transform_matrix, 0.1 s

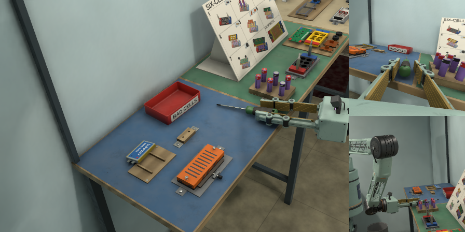R 569 -261 22, 97 24 -9, 24 -97 0, 50. Base. Camera 186 601 771, 52 -58 -63, -78 -61 -8
matrix: 0.086 0.240 0.967 0.569 0.022 -0.971 0.239 -0.261 0.996 0.000 -0.089 0.022; gripper: 0.050
base: 0.000 0.000 0.000

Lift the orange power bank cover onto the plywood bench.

matrix: 0.085 0.241 0.967 0.569 0.021 -0.970 0.240 -0.261 0.996 0.000 -0.087 0.032
